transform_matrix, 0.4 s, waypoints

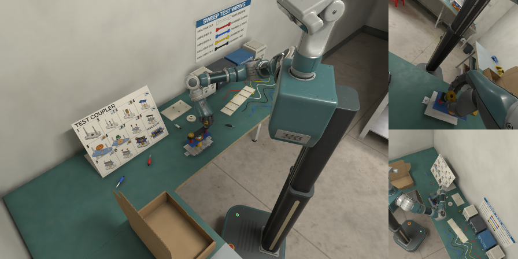R 390 -200 146, 0 0 -100, -80 60 0, 21, tips 15 27 124, 24 64 125, 6 63 125, -10 43 56, -22 42 51. Base. Camera 167 746 1113, 20 -66 -72, -96 -29 0
matrix: -0.596 -0.803 -0.001 0.390 -0.803 0.596 0.003 -0.200 -0.002 0.003 -1.000 0.146; gripper: 0.021; thumb: 0.015 0.027 0.124; index: 0.024 0.064 0.125; middle: 0.006 0.063 0.125; ring: -0.010 0.043 0.056; little: -0.022 0.042 0.051
base: 0.000 0.000 0.000

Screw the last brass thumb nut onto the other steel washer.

matrix: -0.596 -0.803 0.001 0.391 -0.803 0.596 0.002 -0.200 -0.002 0.000 -1.000 0.136; gripper: 0.006; thumb: 0.015 0.039 0.121; index: 0.023 0.057 0.123; middle: 0.006 0.058 0.123; ring: -0.011 0.043 0.056; little: -0.022 0.042 0.050
